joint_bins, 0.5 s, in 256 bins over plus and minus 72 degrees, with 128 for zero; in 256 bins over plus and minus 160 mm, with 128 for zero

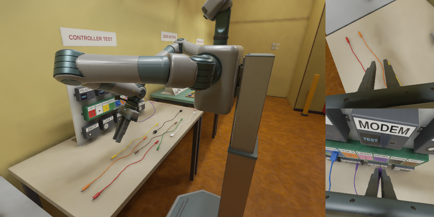R joints 106 33 -115 119 -118 69 -86, 642 -140 227, 50 0 -87, 0 -100 0, 9. L joints 97 40 -124 138 -116 96 -11, 443 311 128, 19 46 -87, 92 -38 0, 23. Torso joints 779. Base. Camera -108 846 564, 45 -82 -35, -88 -48 1

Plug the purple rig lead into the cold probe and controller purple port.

125 126 127 126 125 127 129 0 122 158 126 113 118 120 113 46 128 128 128 128
